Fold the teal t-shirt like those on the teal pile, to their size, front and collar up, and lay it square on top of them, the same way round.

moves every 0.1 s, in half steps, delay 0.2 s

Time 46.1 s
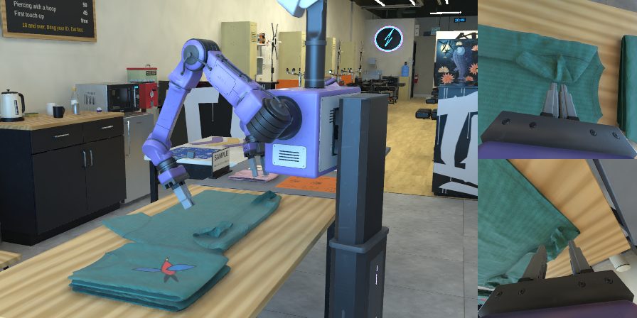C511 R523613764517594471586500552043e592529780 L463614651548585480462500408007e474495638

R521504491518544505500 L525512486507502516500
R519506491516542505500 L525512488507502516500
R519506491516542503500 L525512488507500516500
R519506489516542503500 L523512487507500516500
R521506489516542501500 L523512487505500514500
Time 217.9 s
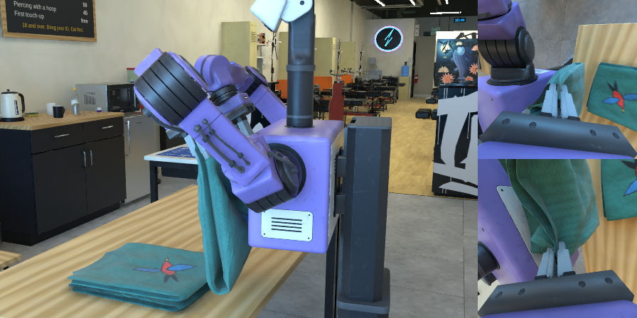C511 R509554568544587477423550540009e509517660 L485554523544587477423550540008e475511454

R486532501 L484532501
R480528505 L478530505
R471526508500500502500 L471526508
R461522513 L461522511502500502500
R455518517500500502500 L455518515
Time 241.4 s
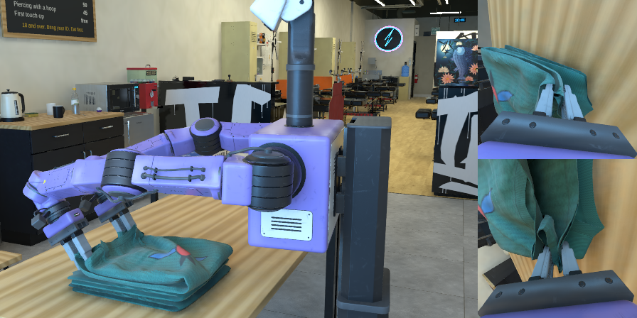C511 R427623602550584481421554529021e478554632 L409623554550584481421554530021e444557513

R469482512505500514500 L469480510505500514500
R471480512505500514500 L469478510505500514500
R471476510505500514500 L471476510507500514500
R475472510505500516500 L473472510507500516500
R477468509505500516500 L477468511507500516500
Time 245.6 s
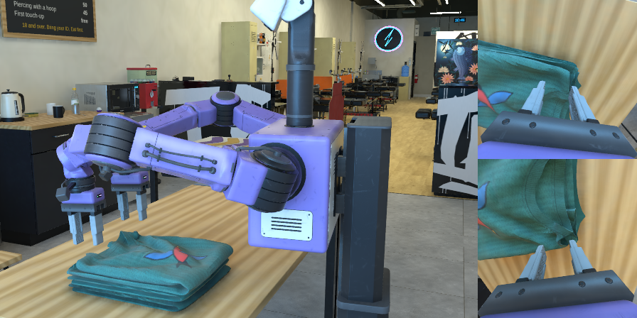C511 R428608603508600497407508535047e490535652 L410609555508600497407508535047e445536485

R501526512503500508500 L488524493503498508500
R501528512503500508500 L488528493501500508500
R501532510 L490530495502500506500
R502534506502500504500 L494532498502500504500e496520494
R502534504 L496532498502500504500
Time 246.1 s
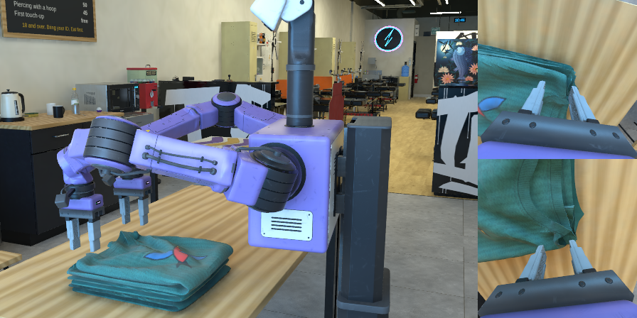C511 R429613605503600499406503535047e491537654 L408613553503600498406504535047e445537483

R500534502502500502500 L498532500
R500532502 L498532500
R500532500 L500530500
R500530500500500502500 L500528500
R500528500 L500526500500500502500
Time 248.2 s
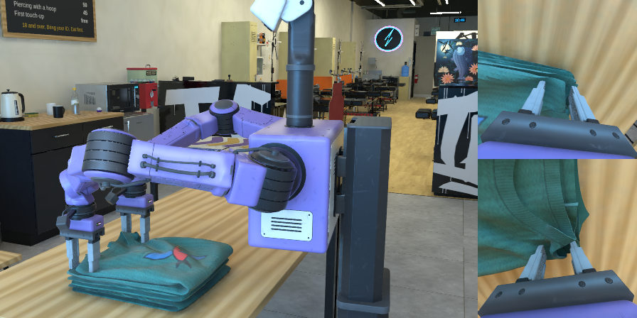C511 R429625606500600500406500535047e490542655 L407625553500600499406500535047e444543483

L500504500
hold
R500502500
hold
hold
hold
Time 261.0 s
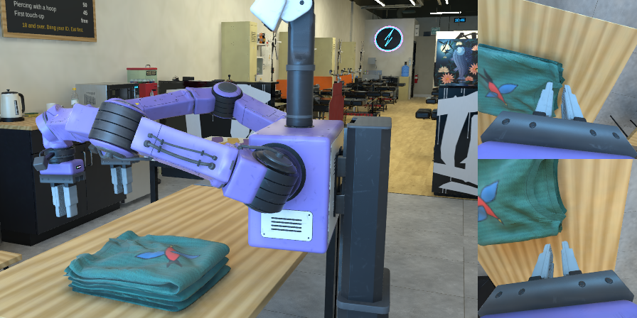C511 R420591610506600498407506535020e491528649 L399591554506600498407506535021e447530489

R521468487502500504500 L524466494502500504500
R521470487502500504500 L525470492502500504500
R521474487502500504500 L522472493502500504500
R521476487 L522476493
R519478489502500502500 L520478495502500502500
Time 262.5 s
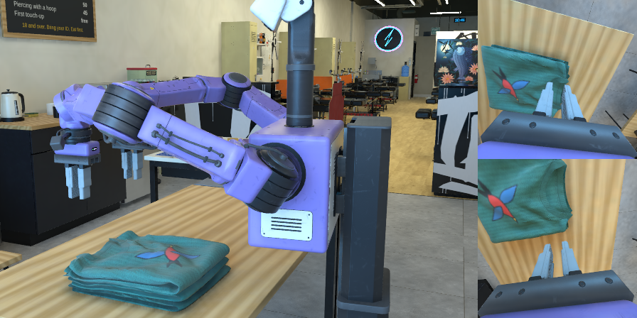C511 R428580605500600500406500535023e497522652 L407580552500600499406500535023e451523481

R547468487500500498500 L547470481e518484469
R553466485498500496500 L554466477498500496500e520484467
R555464486 L558464476
R557462484498500496500 L560462476498500496500
R559460484498500496500 L564462474498500496500
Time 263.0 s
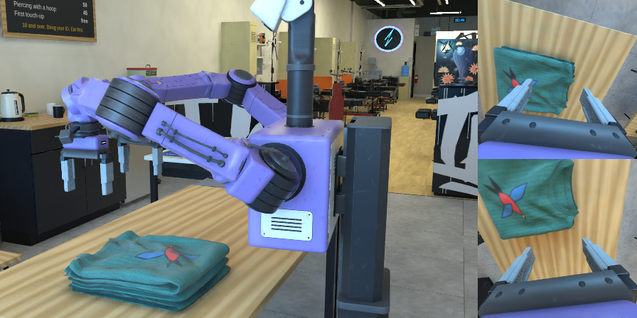C511 R435575603501600500407501535094e501519654 L414575549501600499406501535094e454520475

R561458484498500496500 L566460474498500494500
R563458484498500496500 L566458472
R563458484498500496500 L564458474498502494500e530484466
R561460484498500494500 L564460474e530486468
R559462484 L562460474498500496500e530486470
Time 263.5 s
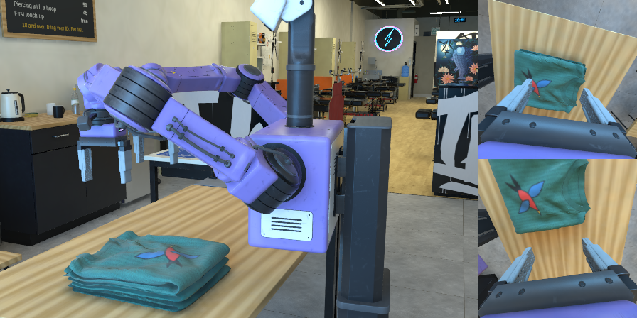C511 R447567600504600498407504535094e507515657 L427567543504600499406504535094e460515468

R557462484 L560462476498500496500
R555464484498498496500 L556464476498500496500
R551466485 L553466479498500496500
R547470487498500496500 L547470481498500496500
R539474491 L539474485
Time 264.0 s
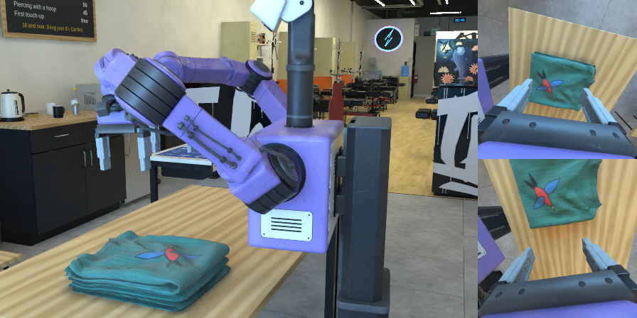C511 R459559597506600498407507535094e513512659 L439559538506600498407506535094e467512462

R524484494 L525484490
R512492497500500498500
L504498498
L500500500500500498500
L500500500
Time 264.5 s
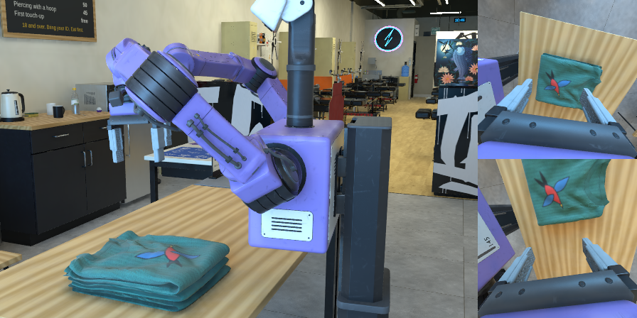C511 R466555595508600497407508535094e516511659 L446555535508600497407508535094e471510459

hold
hold
hold
hold
hold
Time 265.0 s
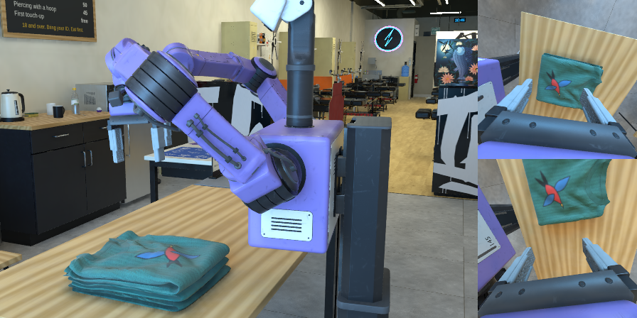C511 R466555595508600497407509535094e516510659 L446555535508600497407509535094e471510459

hold
hold
hold
hold
hold
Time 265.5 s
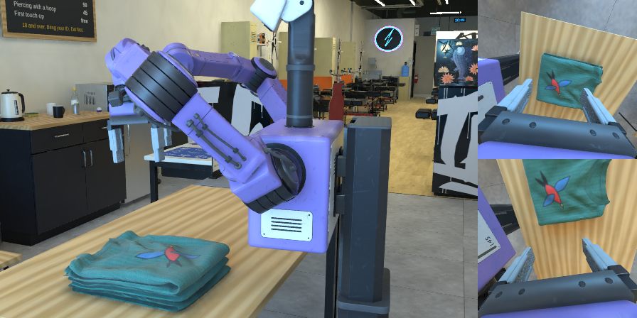C511 R466555595508600497407509535094e516510659 L446555535508600497407509535094e471510459

done
